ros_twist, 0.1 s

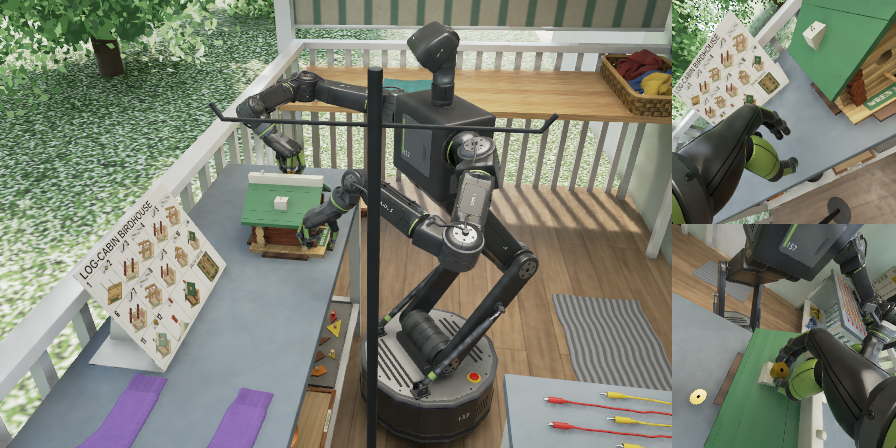R 431 -174 197, -1 0 -100, -75 67 1, 19, tips 13 29 124, 24 63 125, 6 63 125, -10 40 61, -21 40 55. L 463 133 130, 2 3 -100, -84 54 -1, 37, tips 15 -21 124, 24 -73 125, 7 -73 125, -10 -40 66, -21 -39 60. Base. Camera 881 1273 942, -32 -79 -53, -92 39 -3

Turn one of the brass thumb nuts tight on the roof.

right_twist: {linear: {x: 0.000, y: -0.006, z: 0.003}, angular: {x: -0.02, y: 0.01, z: -1.87}}
right_gripper: {position: 0.004}
right_thumb: {thumb_x: 0.010, thumb_y: 0.001, thumb_z: -0.001}
right_index: {index_x: 0.000, index_y: 0.000, index_z: 0.000}
right_middle: {middle_x: 0.000, middle_y: 0.000, middle_z: 0.000}
right_ring: {ring_x: 0.000, ring_y: 0.005, ring_z: -0.009}
right_little: {little_x: 0.000, little_y: 0.000, little_z: 0.000}
left_twist: {linear: {x: -0.003, y: -0.003, z: 0.002}, angular: {x: 0.00, y: 0.00, z: 0.00}}
left_gripper: {position: 0.037}
left_thumb: {thumb_x: 0.000, thumb_y: 0.000, thumb_z: 0.000}
left_index: {index_x: 0.000, index_y: 0.000, index_z: 0.000}
left_middle: {middle_x: 0.000, middle_y: 0.000, middle_z: 0.000}
left_ring: {ring_x: 0.000, ring_y: 0.000, ring_z: 0.000}
left_little: {little_x: 0.000, little_y: 0.000, little_z: 0.000}
cmd_vel: {linear: {x: 0.000, y: 0.000}, angular: {z: 0.00}}
